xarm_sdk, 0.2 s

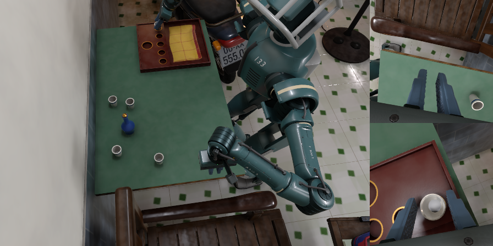R 452 -490 53, 51 -9 -86, -16 -99 0, 46. L 331 382 171, 0 1 -100, 100 0 0, 16. Base. Camera 487 718 1067, -8 -51 -86, -99 14 1
right.set_servo_cartesian([451.7, -490.1, 53.0, 179.8, -31.1, -9.1])
right.set_gripper_position(352)
left.set_servo_cartesian([331.4, 381.5, 170.5, -180.0, -0.5, 90.2])
left.set_gripper_position(123)
base.move(0.0, 0.0, 0.0)

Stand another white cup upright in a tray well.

right.set_servo_cartesian([459.3, -474.9, 77.7, 179.8, -31.2, -8.3])
right.set_gripper_position(445)
left.set_servo_cartesian([331.4, 381.6, 170.5, -180.0, -0.5, 90.2])
base.move(0.0, -0.1, 0.0)
